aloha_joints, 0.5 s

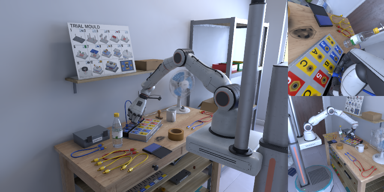R joints 12 56 73 -125 -70 51, 730 -41 51, 33 -7 -94, -31 93 -18, 1, tips 24 49 154, 26 80 156, 9 61 101, -14 57 90, -30 56 81. Torso joints 555. Base. Camera -303 1004 641, 66 -71 -25, -74 -68 0
[0.212, 0.970, 1.270, -2.176, -1.219, 0.882, 0.00, 0.024, 0.049, 0.154, 0.026, 0.080, 0.156, 0.009, 0.061, 0.101, -0.014, 0.057, 0.090, -0.030, 0.056, 0.081, 0.555, 0.000, 0.000, 0.000]

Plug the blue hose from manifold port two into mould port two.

[0.212, 0.959, 1.273, -2.176, -1.227, 0.890, 0.00, 0.028, 0.073, 0.142, 0.031, 0.057, 0.143, 0.009, 0.062, 0.093, -0.014, 0.058, 0.083, -0.030, 0.058, 0.075, 0.555, 0.000, 0.000, 0.000]
